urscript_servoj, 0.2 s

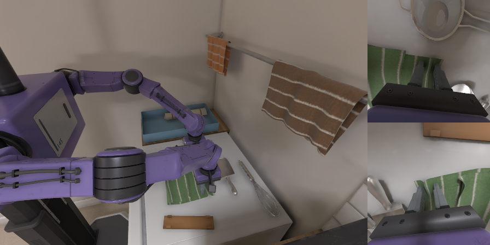R joints 95 16 50 64 -47 -68 -32, 598 -138 14, 0 0 -100, -100 -1 0, 27. L joints 91 3 53 52 -45 -73 -27, 602 51 14, 1 0 -100, 100 0 1, 27. Torso joints 815. Base. Camera 430 -536 644, 16 81 -57, 98 -22 -2
servoj([1.6589, 0.2763, 0.8703, 1.1175, -0.8220, -1.1914, -0.5659]) # right
rq_move(183) # right
servoj([1.5802, 0.0475, 0.9310, 0.9044, -0.7822, -1.2749, -0.4693]) # left
rq_move(182) # left
set_torso([0.815])
set_base([0.000, 0.000, 0.0000])

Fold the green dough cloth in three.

servoj([1.6633, 0.2831, 0.8639, 1.1371, -0.8296, -1.1799, -0.5594]) # right
rq_move(188) # right
servoj([1.5838, 0.0549, 0.9279, 0.9261, -0.7904, -1.2644, -0.4601]) # left
rq_move(187) # left
set_base([0.000, 0.000, 0.0002])
